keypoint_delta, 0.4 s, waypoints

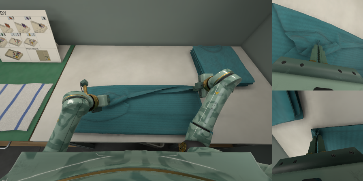R 335 519 335, 0 91 42, -1 42 -91, 5. L -154 511 258, 23 84 50, 96 -27 0, 4. Base. Head 0 58. Camera 1354, 0 85 53, 100 0 0

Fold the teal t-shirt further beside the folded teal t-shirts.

R500500500500498504500502496 L500504497504499500495502500 B500500500
